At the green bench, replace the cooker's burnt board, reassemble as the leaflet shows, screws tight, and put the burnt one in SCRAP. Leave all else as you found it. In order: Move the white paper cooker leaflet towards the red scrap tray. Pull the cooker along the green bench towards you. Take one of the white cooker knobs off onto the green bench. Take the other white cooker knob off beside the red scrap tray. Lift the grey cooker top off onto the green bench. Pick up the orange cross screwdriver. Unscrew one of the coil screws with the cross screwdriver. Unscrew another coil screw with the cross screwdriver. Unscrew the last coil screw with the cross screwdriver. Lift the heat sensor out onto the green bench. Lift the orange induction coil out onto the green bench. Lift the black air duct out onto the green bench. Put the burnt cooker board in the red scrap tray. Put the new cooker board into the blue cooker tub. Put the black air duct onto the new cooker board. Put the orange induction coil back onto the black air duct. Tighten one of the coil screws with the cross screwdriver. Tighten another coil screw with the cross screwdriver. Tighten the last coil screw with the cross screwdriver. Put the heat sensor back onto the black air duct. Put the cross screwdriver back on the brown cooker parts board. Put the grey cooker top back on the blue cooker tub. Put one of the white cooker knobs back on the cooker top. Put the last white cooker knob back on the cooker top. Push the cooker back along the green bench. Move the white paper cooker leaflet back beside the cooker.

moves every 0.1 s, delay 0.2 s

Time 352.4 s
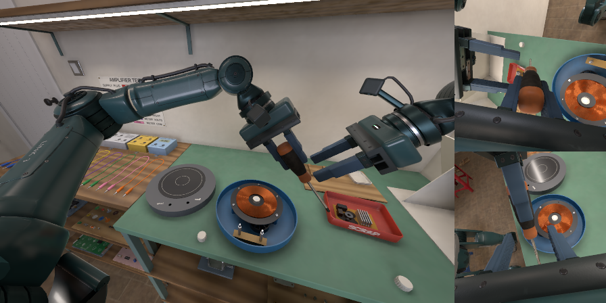C531 R543549315433571524535501594056e622549251 L536548317562575477429566525029e429525324

R494505501500500500460
R499500500500500500460
R500500500500499500460
R500500500500499500460
R500500500500500500463
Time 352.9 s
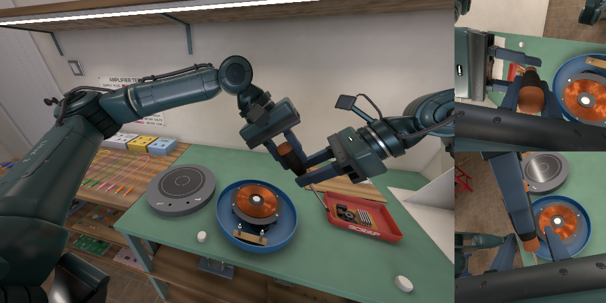C531 R538554316433571524534501594037e619551254 L536548317562575477429566525029e429525324

hold
R501500501
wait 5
L499499499499500500526
hold
hold
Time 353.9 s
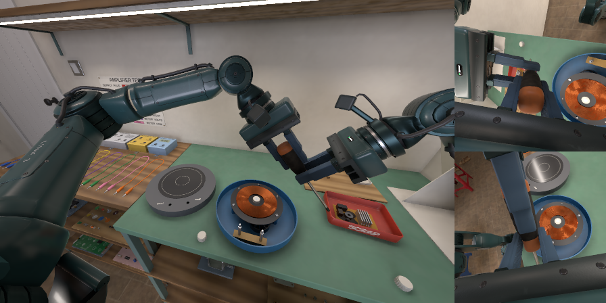C531 R538554316433571523534501594026e619551254 L536548317562575477429566525029e429525324

L500500500500500500500
hold
hold
L495494502
L485482506
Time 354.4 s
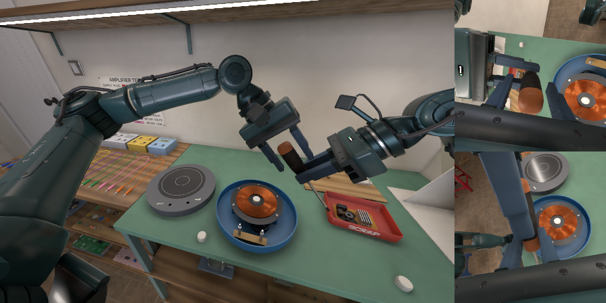C531 R538554316433571524534501594026e619551254 L536548317562575477429566525055e429525324

L476473510
L471473511500499500500e480494492
L468486511497490503500e474494489
L462505511493475509500e466494484
L457522511491465513500e462496481
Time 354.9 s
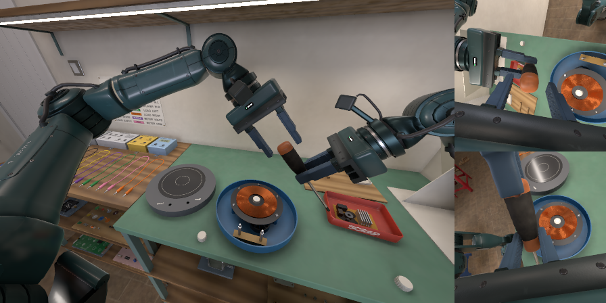C531 R538554316433571524534501594026e619551254 L527539320562575477429566524055e423523322

L455528511490462513500e463499480
L454530511489462513500e467502481
L453531510489461514500e472503482
L454530509490461514500e477504484
L453530509490461514500e479505485
